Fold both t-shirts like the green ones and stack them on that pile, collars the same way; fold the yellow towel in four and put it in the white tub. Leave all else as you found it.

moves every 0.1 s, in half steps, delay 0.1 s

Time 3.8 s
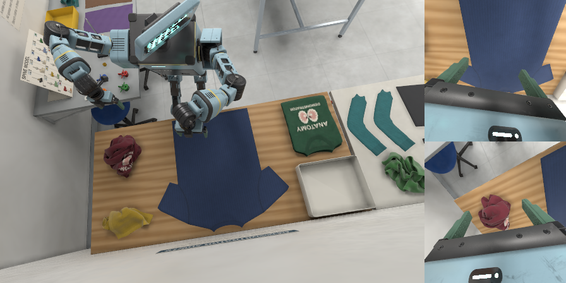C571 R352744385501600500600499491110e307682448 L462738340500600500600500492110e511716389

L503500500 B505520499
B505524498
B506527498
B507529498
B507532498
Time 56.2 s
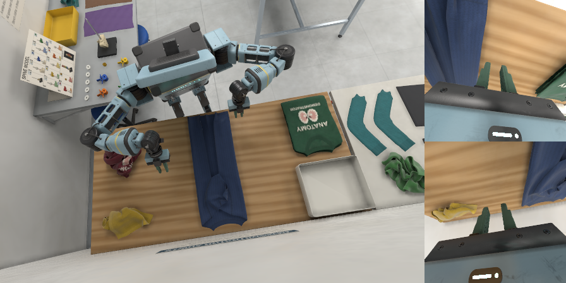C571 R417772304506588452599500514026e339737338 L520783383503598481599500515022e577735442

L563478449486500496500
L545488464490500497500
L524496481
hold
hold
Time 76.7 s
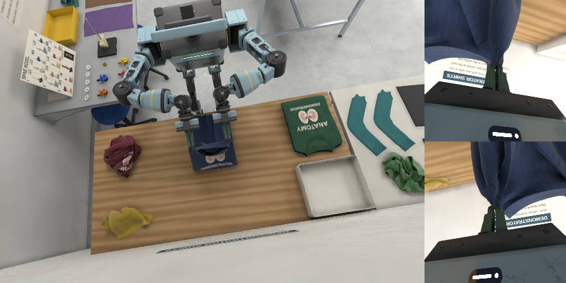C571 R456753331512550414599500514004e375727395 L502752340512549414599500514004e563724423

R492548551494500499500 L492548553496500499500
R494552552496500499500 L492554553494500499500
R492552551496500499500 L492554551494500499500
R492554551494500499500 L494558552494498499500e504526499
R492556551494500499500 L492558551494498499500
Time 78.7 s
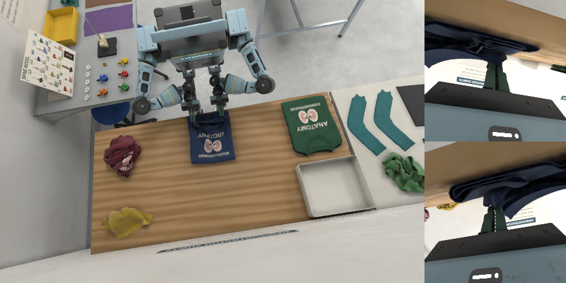C571 R448806387514531406599500514004e379766397 L494806396514532406599500514004e557767423

R494524527498500500500e491552523 L498524526496500497500e508566540
R495518519e493540519 L497518520e502542529
R499510510e496520512 L499510510e502520514
hold
hold
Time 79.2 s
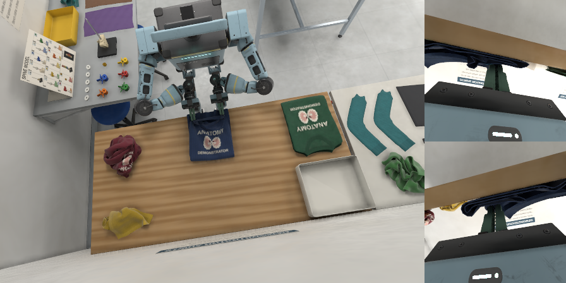C571 R447811392514530406599500514004e378777402 L493811401514530406599499515004e559783432

hold
hold
R500500500500500500500
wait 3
R499500504496500499500e495516509 L499500504494500499500e501510506
R499500506490500499500e489530519 L499498506490500499500e502520514
R497500510484500498500e488540527 L499498508486500500500e501526520
R496498514482500497500e488542529 L501498508482500499500e501528522
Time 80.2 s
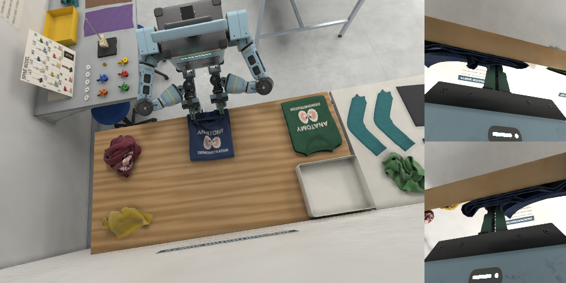C571 R447811393514526405599500514004e377780404 L493811402514526405599500515004e559785434

R496498514480500497500e490540529 L501500510480500497500e499528520
R498496514480500497500e492534525 L499498510480500497500e499524518
R498498512484500498500e495524519 L499498508484502498500e500518516
R497498508488500498500e496516512 L499498506488502498500e502514514
L502500502494500499500
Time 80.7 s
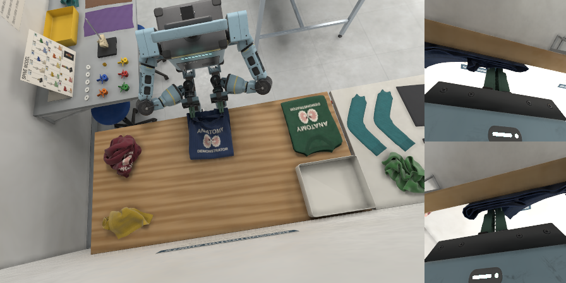C571 R447810396515510402599500515004e374790410 L493810404514510401599500514004e559792439

hold
hold
L500500500
hold
R500500500500500500526 L500500500500500500526
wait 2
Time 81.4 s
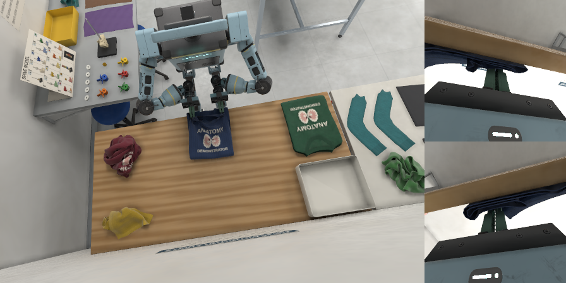C571 R446810396515507401599501515010e374790411 L493810404514507401599500514008e559793440

hold
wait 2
R500500502 L500498502
R495498505 L503496507e503504508
R490496513502502498500e488510514 L506494515502498500500e506510517
R490496529504502499500e481528532 L502494529e504522527
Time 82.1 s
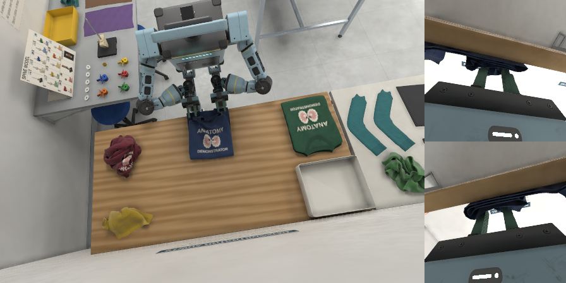C571 R446809397515507401599501515030e374790411 L494810405514507401599500514030e560793441

R492496543506500501500e484542542 L496494540504500501500e499532534
R494494544506500501500e488540543 L494494540506500501500e499534536
R494492538506500501500e490534539 L495492534508500501500e497530536
R492490525512500502500e487524534 L496490526512500502500e501524535
R490486513516500502500e482518530 L499486518516500502500e503520533
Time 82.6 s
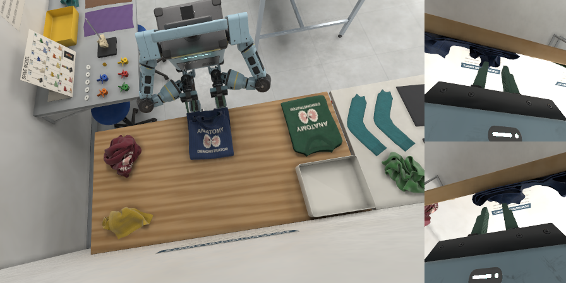C571 R444808406514512402599500514030e370799421 L493808414515512402599500515030e560800449

R491480507518500503500e484512524 L504480513518500503500e502516529
R493484503514500502500e492508513 L505482509516500502500e500510516
L501490504
L500496500502500500500
R500500500
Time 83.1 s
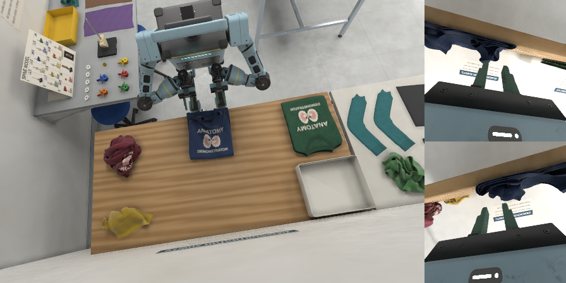C571 R442804409514525404599500514030e367802426 L494804417514525404599500515030e560804455

L500500500
R500498498500500500504 L501500496500500500484
R507490483e500502502 L501492480e502500502
R513480464e499504506 L502480460e503502507
R516468444502500500500e501496496 L507470438502500498500e508494499
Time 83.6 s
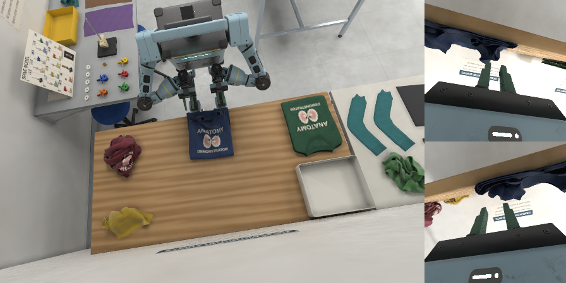C571 R443803407514525404599500514034e367802426 L494803415514526404599500515014e560804455

R517460428506500501500e504480474 L512466421504500499500e511478479
R521466414516498502500e510468459 L514470407514500502500e510466461
R524476406528498504500e515464454 L514478403526500504500e507462454
R524482406532500505500e521464455 L514482407533502507500e503462454
R523488414533500507500e526468457 L512486415533502507500e498466457
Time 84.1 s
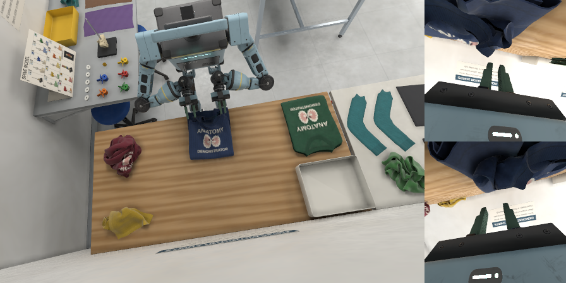C571 R448795386514536408599500514034e369797419 L497795393515536408599499515014e562798448

R519498436533500507500e527476468 L507496436534500505500e489474462
R516504460534498505500e528482476 L502502458534500505500
R514506476534498505500e527486480 L500506472534500505500
R511506481534500505500e531488482 L499508480534502505500
R510508485534500505500e531488482 L500506486534502505500
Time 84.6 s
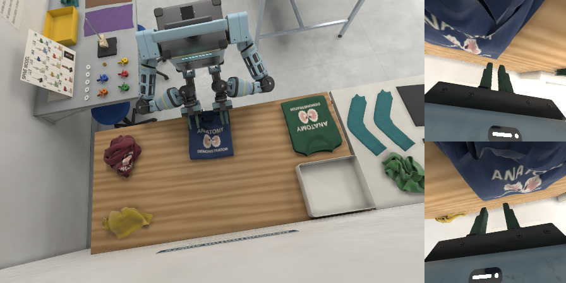C571 R453794371511564424599500515034e377791410 L498794377512564424599500515014e559791439

R510508489534500505500 L499506490534500505500
R505508497534500505500 L499506496534500505500
R502506502534500505500e519478483 L498506502534500505500e487478478
R501510510534500505500e509470481 L497512510534500505500e499470478
R502516516534500505500e505472482 L496516516534500505500e503472482
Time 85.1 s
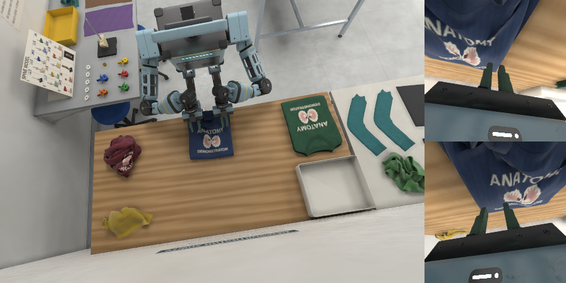C571 R455796369508585448599500514034e384787406 L498796375508585448599500514014e554788432

R500526526533500507500e504480486 L494526525534500505500e504480488
R499532532531500507500e499484490 L491532531534500505500e505484491
R500538542532500505500e495486493 L490536539534500505500e509484495
R499540546532500505500e489486494 L487540547532500505500e512484498
R497538548526500504500e486488496 L489536547524500503500e516488500
